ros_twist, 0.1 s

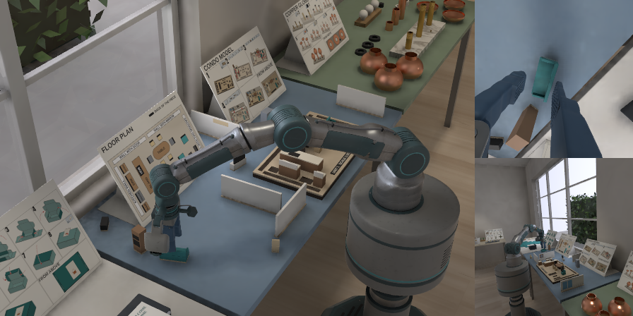R 536 539 67, 0 -1 -100, -35 94 -1, 49. Base. Camera -416 1711 1463, 42 -69 -58, -86 -52 -1

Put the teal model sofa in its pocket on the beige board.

twist: {linear: {x: -0.008, y: -0.003, z: -0.096}, angular: {x: 0.00, y: 0.00, z: 0.00}}
gripper: {position: 0.049}
cmd_vel: {linear: {x: 0.000, y: 0.000}, angular: {z: 0.00}}
